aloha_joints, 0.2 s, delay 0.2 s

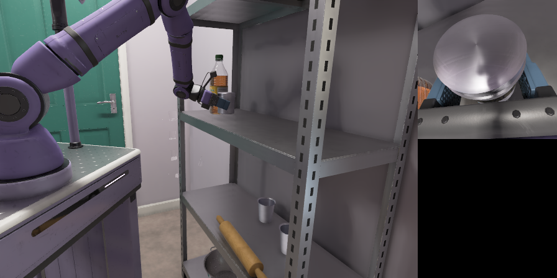R joints -40 49 42 105 60 -75 133, 605 551 1093, 89 27 -36, 30 -95 1, 71. Camera 795 -520 1206, -23 94 -24, 97 24 1
[-0.700, 0.847, 0.730, 1.831, 1.039, -1.302, 2.316, 0.76]

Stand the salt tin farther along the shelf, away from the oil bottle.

[-0.538, 0.764, 0.710, 1.947, 0.953, -1.194, 2.361, 0.70]
